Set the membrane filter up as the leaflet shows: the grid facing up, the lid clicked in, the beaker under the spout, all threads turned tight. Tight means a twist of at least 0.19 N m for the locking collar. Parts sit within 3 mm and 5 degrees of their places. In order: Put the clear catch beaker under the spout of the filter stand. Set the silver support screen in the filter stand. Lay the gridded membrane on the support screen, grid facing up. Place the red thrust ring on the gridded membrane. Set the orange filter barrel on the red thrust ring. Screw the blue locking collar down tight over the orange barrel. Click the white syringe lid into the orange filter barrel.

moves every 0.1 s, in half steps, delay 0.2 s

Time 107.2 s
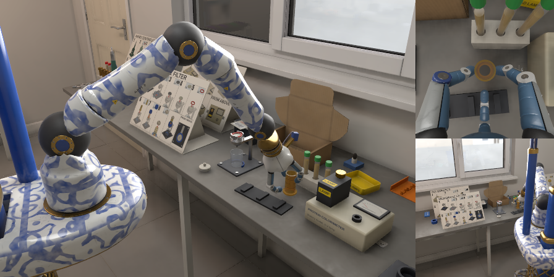C525 R563655506540587530519525405048t500472647i523514647m465520642e490539464

R500498500t500506498i496494498
R500482500t500508497i497494497
R498460500
R491438504500498500500
R482422511500494502500
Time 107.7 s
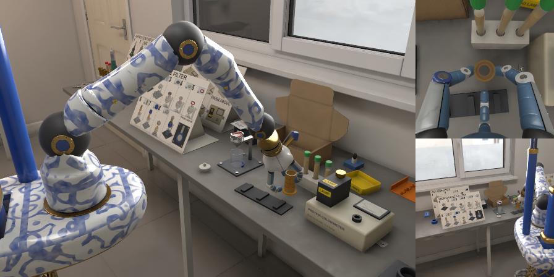C525 R563652506540587530519525405047t500473647i523514647m465520642e488536464

R462408522500486500500e447440495
R440400534500478500500
R426402541500472500500
R416406550500470500500
R412414553500468500500
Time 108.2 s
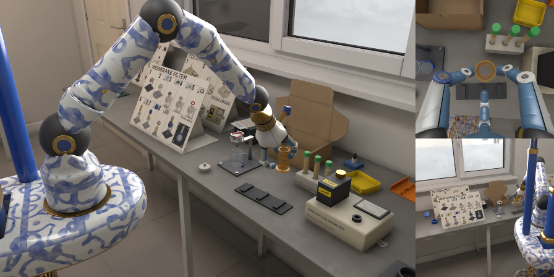C525 R553630512536586535530525408047t500474646i524514646m465520642e473520463

R411420555502468500500
R413440557502470501500
R417462556500472502500
R428488551500476502500
R444510539500480502500
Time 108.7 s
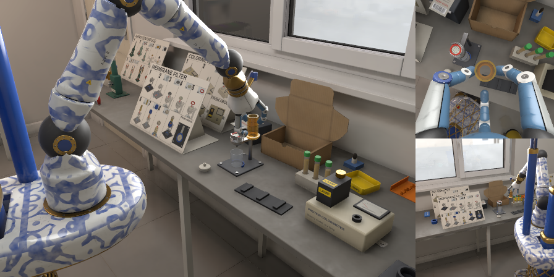C525 R530611525526586544554525419047t500474646i524514646m465520642e457510461

R463528526499488504500
R481536515499494502500
R491526506500496502500
hold
hold
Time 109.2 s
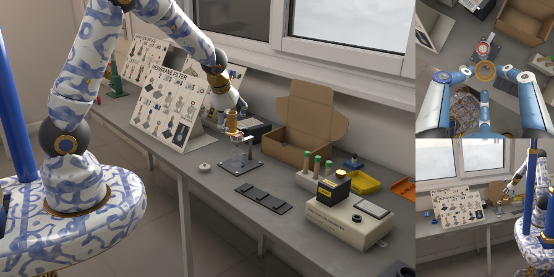C525 R519615533519587546563525427047t500474646i524514646m465520642e458511463

hold
R509502518
R516504539
R523506558500500498500
R526508564
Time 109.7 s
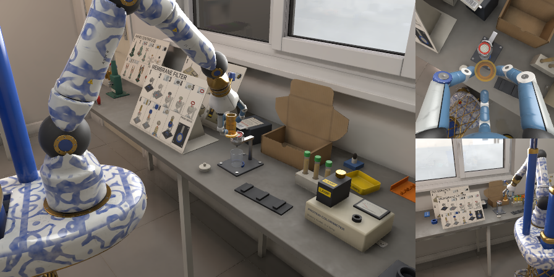C525 R519616535518586547563526427047t500474646i524514646m465520642e460512465

R523510558
R519514545
R510518524
R504520507
R500516500
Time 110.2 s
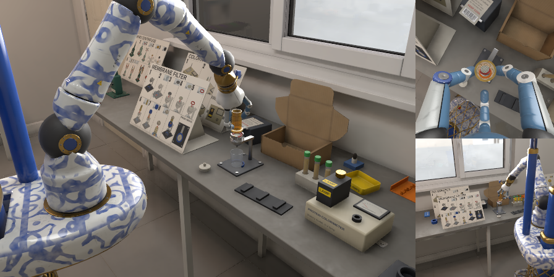C525 R525619549519587546564525427047t500474646i524514646m465520642e465518474

R500510498
hold
R500502500
hold
hold
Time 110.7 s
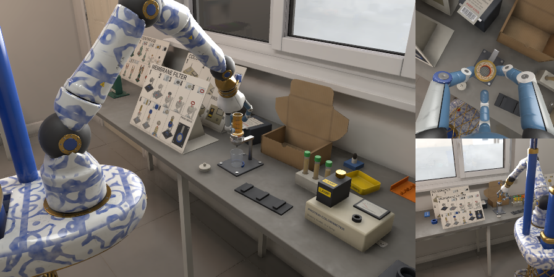C525 R525622550519586547564525427047t500474646i524514646m465520642e466519475

Rt500499500i499499500
Rt500491503i506503503m495503503
Rt500476505i521512505m484510506
Rt500457503i537521503m476514506
Rt500458498i538522497m471517501
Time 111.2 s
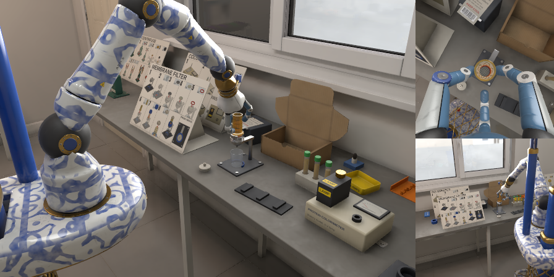C525 R525622550519586547564525427056t500468648i527516648m462522644e467519475

Rt500470495i527516495m479512498
Rt500485496
Rt500494498
Ri502501499
hold
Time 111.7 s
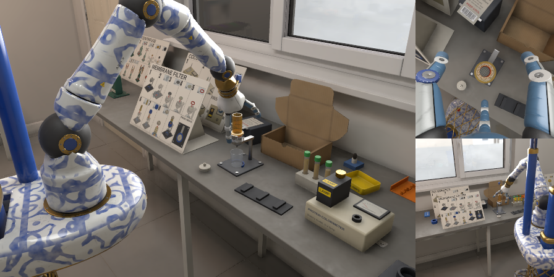C525 R525622550519586547564525427142t500419647i570541647m430540647e467519475

R500496500t500506500i498498500m502499500
R500480500t500512500i493496500m507496500
R500462498t500512500i490494500m510494500
R495452489497498497500t500509500i491495500m510495500
R489450480496492493500t500506500i491495500m509495500
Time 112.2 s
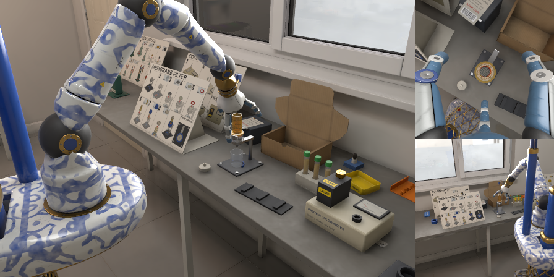C525 R525620550519586547564525427134t500427647i566538647m434538647e465518474

R485450481492480485500t500505500i491495500m509495500
R486452487488470476500t500505500i491495500m509494500
R487456497482460469500t500506500i491495500m509494500
R488460503479456466500t500507500i491495500m510495500
R489464507484460469500t500507500i491495500m509495500
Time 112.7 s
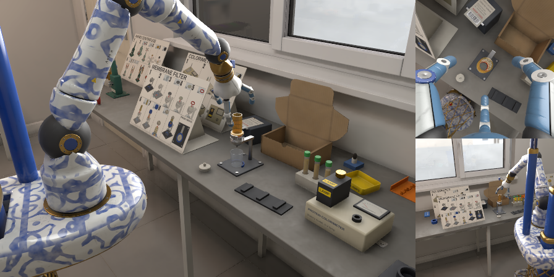C525 R522607546524586544577511438105t500437647i551530647m449529647e455511470

R488464511487468474500t500508500i497498500m504498500
R485450520489466474500t500508500i496498500m503498500
R479434532488460470500t500508500
R475422539485452465500t500501500i492495499m508495499
R473416542484450463500t500501500i499499500m501499500
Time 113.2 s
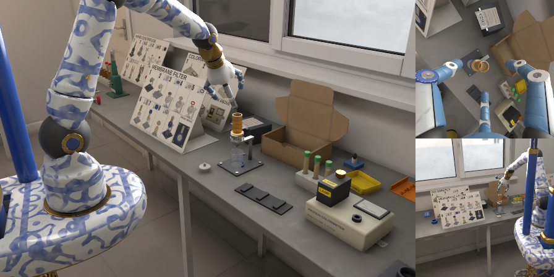C525 R519595550532584543593481469083t500450647i542525647m458524647e448508468

R476426537485456467500t500505499i496497499m504498499
R482444527487468474500t500503500i502501500m498502500
R489472515493482487500t500501500
R497490505
hold
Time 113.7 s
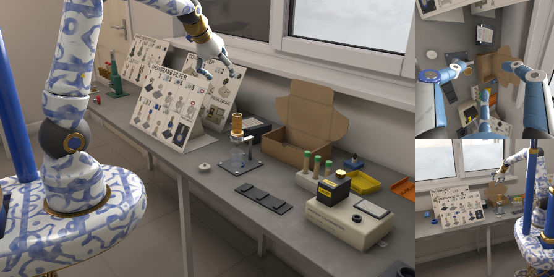C525 R513578558539580546588453508074t500454647i539522647m462522646e442506467

Rm499500500
hold
B501503501
R500500500 B502509503
B504516505
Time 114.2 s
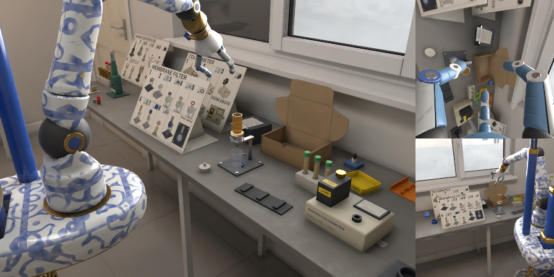C525 R513577559538580546588453509076t500454647i540523647m460523646e442506467

B506523508
B508529510
B509535512
B511541513
B512546515
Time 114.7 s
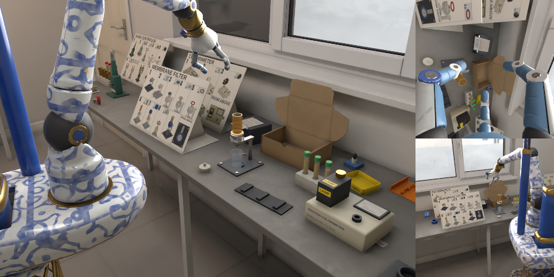C525 R508577575537580547588453511076t500454647i540523647m460523646e440506481

B513550517
B513553518
B515557519
B515560520
B516562521
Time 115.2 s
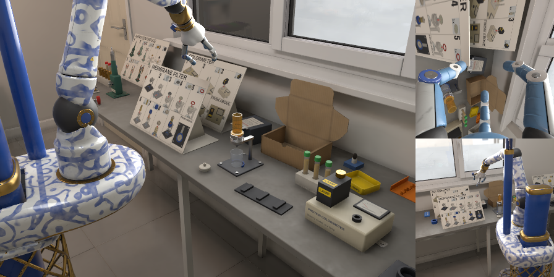C525 R496577609534580550587453517076t500454647i540523647m460523646e434506511

B516563521
B516563521
B516563521
B516563521
B515561520
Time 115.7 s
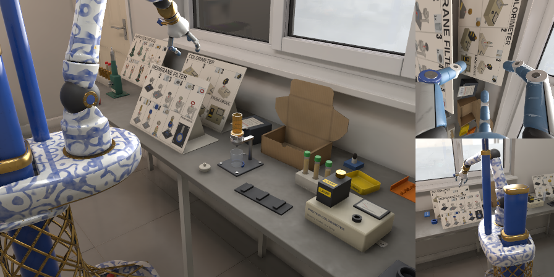C525 R479577649530580552585453523076t500454647i540523647m460523646e424506547

B514558519
B514554518
B514551517
B512547516
B511542514
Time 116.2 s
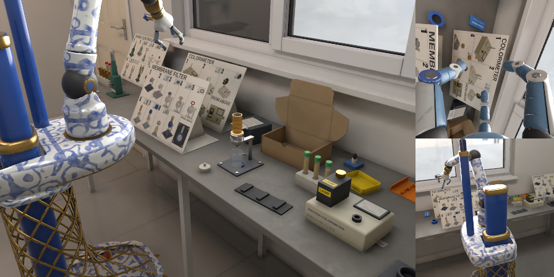C525 R460577684526580554583453529076t500454647i540523647m460523646e413506578

B509536512
B508530510
B507525509
B505518506
B503511504
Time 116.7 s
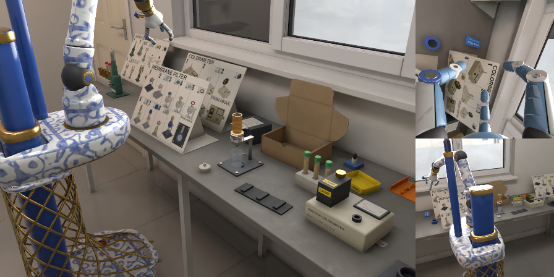C525 R447577705524580555582453533076t500454647i540523647m460523646e405506597

B501505501
hold
hold
hold
hold
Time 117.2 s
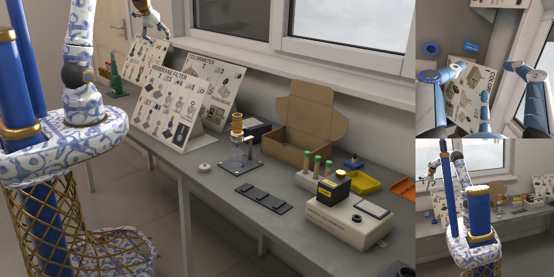C525 R446577708524580555582453533076t500454647i540523647m460523646e403506600

R492518502495494497500
R484540504490486494500
R477564506483476490500
R470580505481470488500
R465598507476464487500
R463608507474460486500
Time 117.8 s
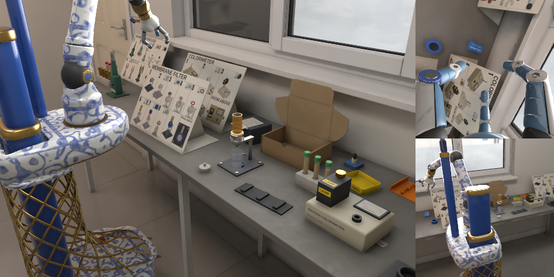C525 R442587709521583551574452547076t500454647i540523647m460523646e405508605

R461614508472456486500
R460614506472456486500
R463612501470456489500
R468606496468458489500
R479592489467462492500
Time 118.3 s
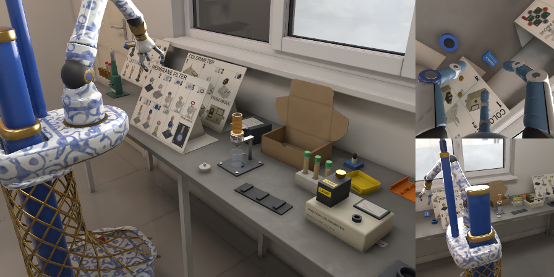C525 R432617710516592536544460581076t500454647i540523647m460523646e410517621

R487578483467464494500
R495560481473470499500
R498544482478474501500
R499522488486484503500
hold
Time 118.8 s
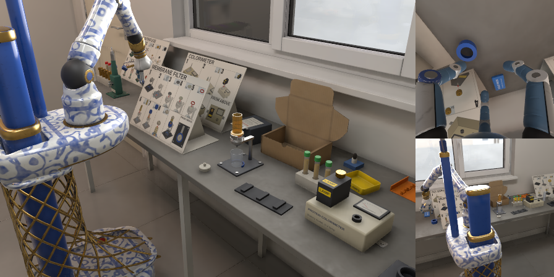C525 R427638706512598515513483598076t500454647i540523647m460523646e415528632

R500500500
R502500500
hold
hold
hold
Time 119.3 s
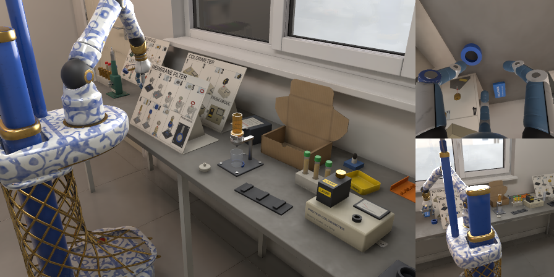C525 R427640705511599512508488599076t500454647i540523647m460523646e416529632

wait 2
R502500500492482502500
R503502497485464506500
R505508495487452507500
R506516490490446509500
R510532481491450506500
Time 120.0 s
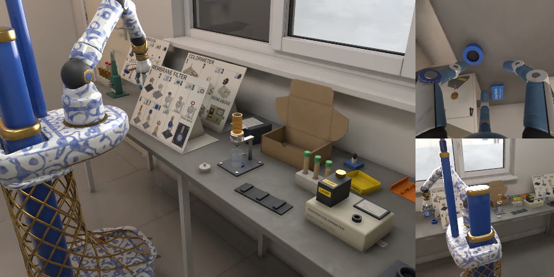C525 R428640704507600507491494599076t500454647i540523647m460523646e420532633

R516548473491456504500
R515552471493470504500
R515546476495482503500
R509528485
hold
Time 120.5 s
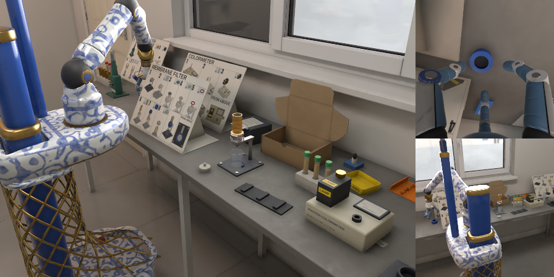C525 R431650699500600501455500589076t500454647i540523647m460523646e429539634

R500500498
R500500500
hold
hold
hold
hold
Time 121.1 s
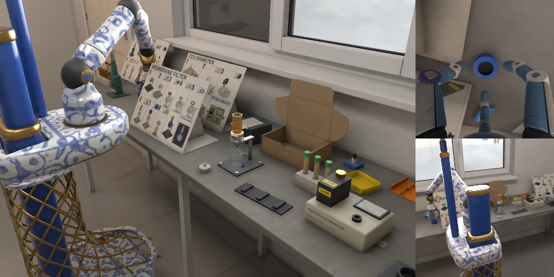C525 R431653697500600500454500589076t500454647i540523647m460523646e429539634

hold
R499514502500498498500
R499530504
R499540504
R500540500
R500534498
R500528500
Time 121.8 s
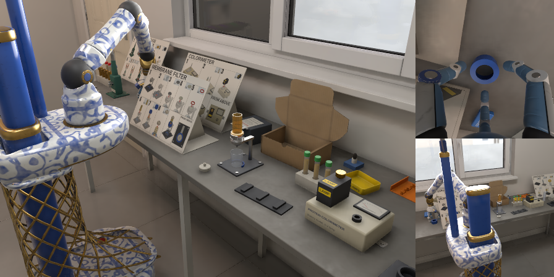C525 R431660698501600499453501588076t500454647i540523647m460523646e429544637

R500514500
hold
hold
R500500500t500503500i497499500m502499500
Rt500508500i493496500m507496500
Rt500512500i489494500m510494500
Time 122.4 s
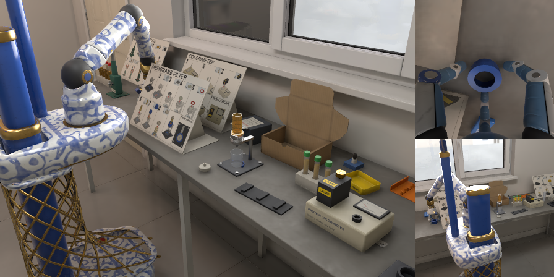C525 R431664698501600500453501588076t500454647i540523647m460523646e429546638

Rt500512500i489494500m510494500
Rt500503499i497498499m503498499
Rt500510497i487492496m513493496
Rt500518494i477486490m523487491
Rt500522492i472484487m527484488
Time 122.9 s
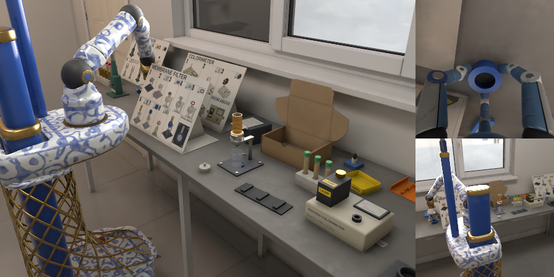C525 R431664698501600500453501588056t500464647i531518647m468518646e429546638

Rm526485488
hold
hold
R500482500
R499462502
R497442511502500500500
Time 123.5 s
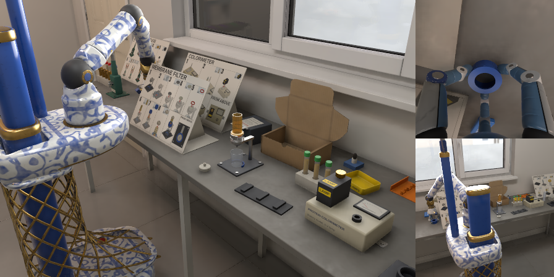C525 R431664698501600500453501588053t500466646i530517646m470517646e429545638

R497430521506502499500
R504410534513502493500
R510396547518504489500e481454474
R515390560523504486500
R524394564527506485500
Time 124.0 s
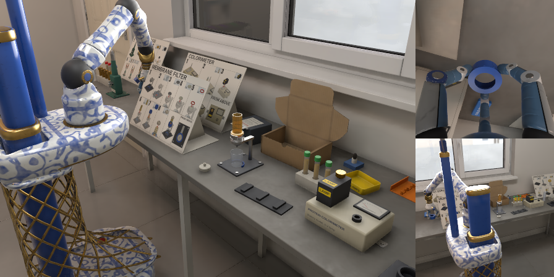C525 R432645704504600506454496589053t500467646i530517646m470517646e425535632

R528402555527504485500
R533412541525502483500
R543420516520500483500
R554422493516498482500
R566424461510496481500
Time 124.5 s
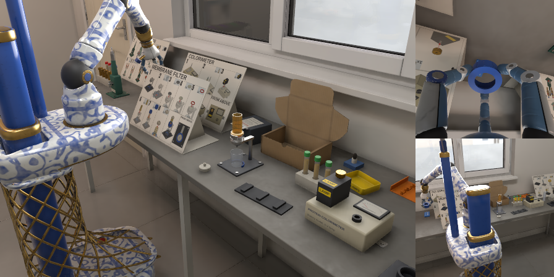C525 R439620718518594528455483588053t500467646i530517646m470517646e420525626

R575428438503494481500
R578436418499494480500
R578444410495492481500
R578450402491492482500
R576456398487492483500
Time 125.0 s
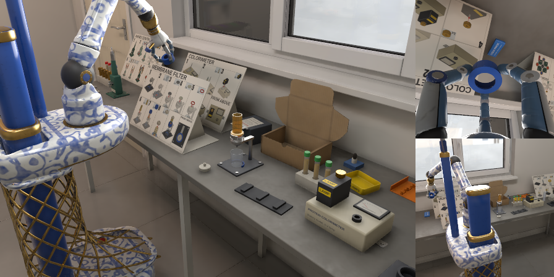C525 R458601704532588534448486584053t500467646i530517646m470517646e417513608

R573460395486492485500
R572462393484492485500
R572466393484492487500
R572470391484490487500
R571472387483490490500
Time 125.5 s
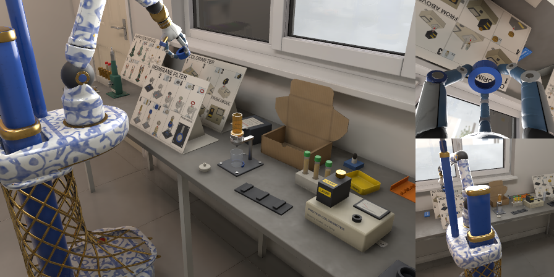C525 R478590677543586528441503580053t500467646i530517646m470517646e413506593

R568476384482490492500
R566480384482488494500
R563484383482488494500
R561490382481486499500
R558496380482486502500
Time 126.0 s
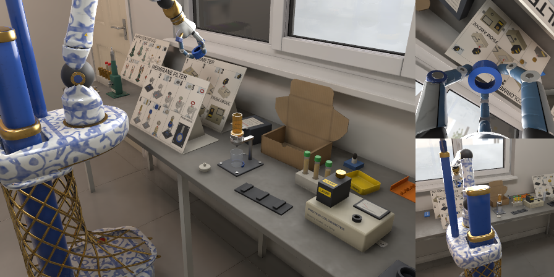C525 R497584647547586521434519572053t500467646i530517646m470517646e409503583

R558504376481484507500
R551510376482482509500
R545520375481482515500
R539528377482480519500m527486488
R535538378484478525500e566524459
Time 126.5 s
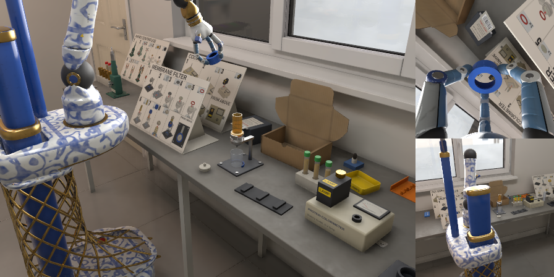C525 R511584615540591513423526558053t500467646i530517646m470517646e415505577

R529546377485478529500
R527554378485478531500
R525558385486478528500
R522558398488480526500
R519558413491484523500
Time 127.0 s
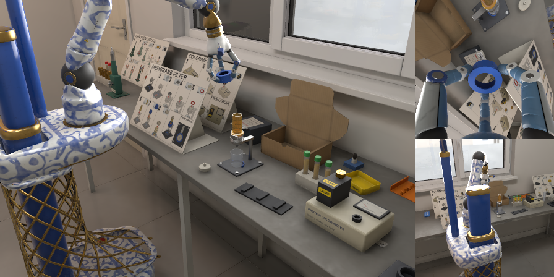C525 R519596583515599505408512538053t500467646i530517646m470518646e434514566

R514552441496488516500
R508544465496492509500
R502526485
hold
hold
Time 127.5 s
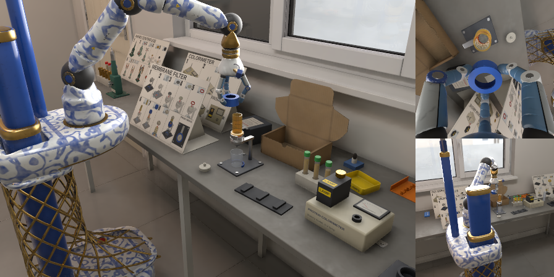C525 R523610566499600501404499526053t500467646i530517646m470518646e446524560

Ri472486487
R501498498
R507498480
R514500459
R521504443
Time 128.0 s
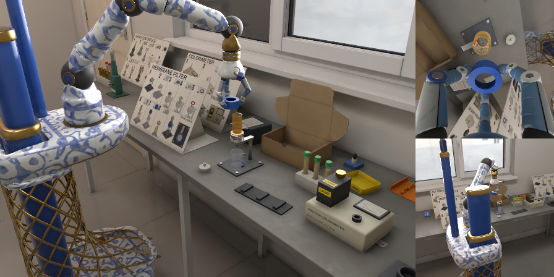C525 R523610565500600500404500526053t500467646i530518646m470518646e446524560

R520510441
R514524459500502498500
R506538484
R502536500
R500528500
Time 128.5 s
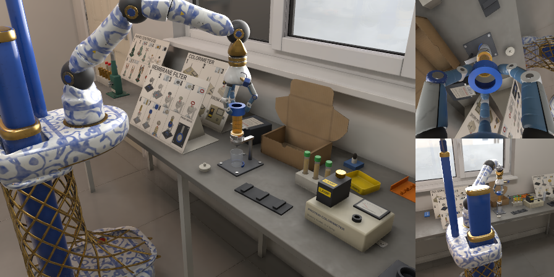C525 R528614553500600500404500527053t500467646i530518646m470518646e450529555

R500518500
R500512500
R500506500
hold
R498500500
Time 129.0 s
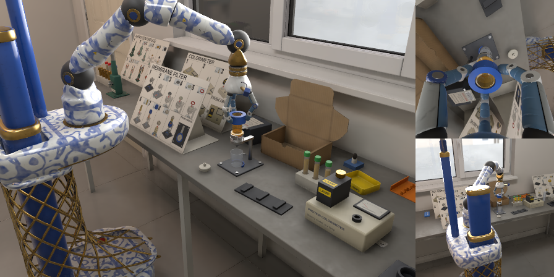C525 R528620553500600500404500527053t500467646i530518646m470518646e451531554

hold
R500502500
R500518500
R500538500500498500500
R500550500
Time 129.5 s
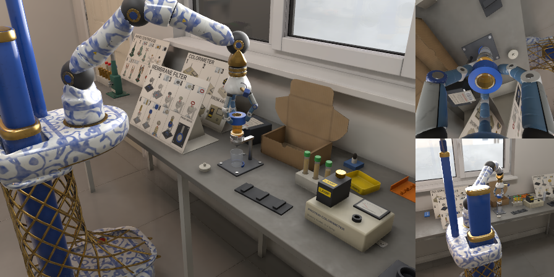C525 R528620553501600500404501527053t500467646i530518646m470518646e451531554

R500550500
R500540500
R500528500
R500518500
R500512500
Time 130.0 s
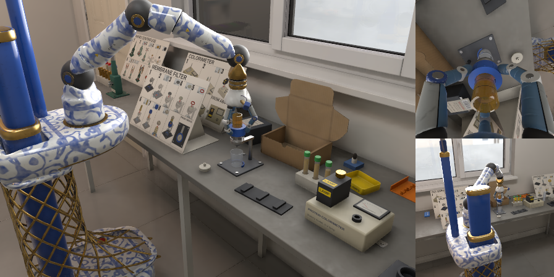C525 R528632553500600500404500527053t500467646i530518646m470518646e454535553

hold
hold
R500504500498528500500
R500504500498558500500
R498504500500588500500
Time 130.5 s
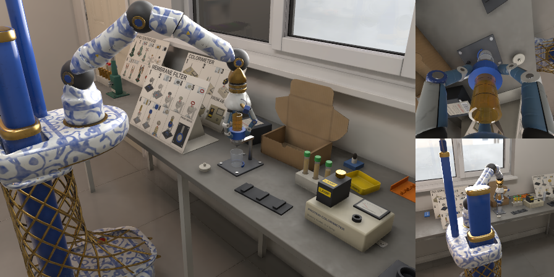C525 R528634553501600500404501528053t500467646i530518646m470518646e454535554

R498502500500608500500
R498502500500618500500
R499502502498618500500
R499502502498620500500
R499502504500620500500
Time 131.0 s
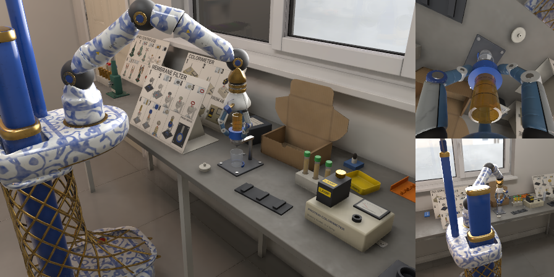C525 R528634553501600500460501592053t500467646i530517646m470518646e455534561

R499502504500620500500
R499502504500620500500
R501502506500620500500
R501502506500618500500
R501502506500620500500
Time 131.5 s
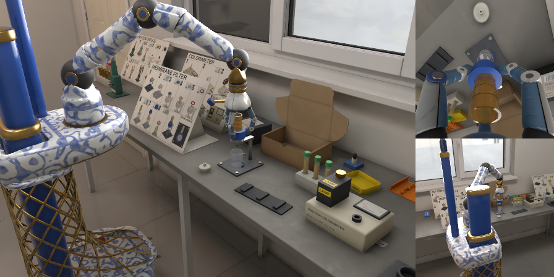C525 R527634553500600499562501579053t500466646i530517646m470517646e457534568

R501502506500622500500
R503502505500620500500
R503502505500620500500
R503502505500620498500
R505502505500620498500
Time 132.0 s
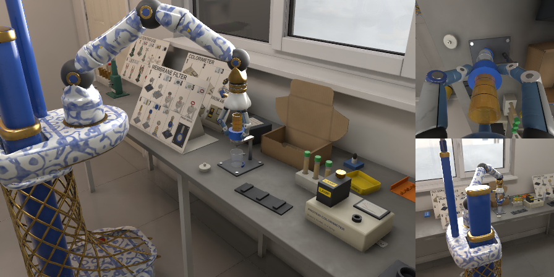C525 R527634553499600499599501483053t500466646i529517646m469517646e458536576

R505502505500618500500
R505502505500620500500e508518533
R505502505500618498500
R505502503500620498500
R505502503500620498500t500519494i475484489m529487488
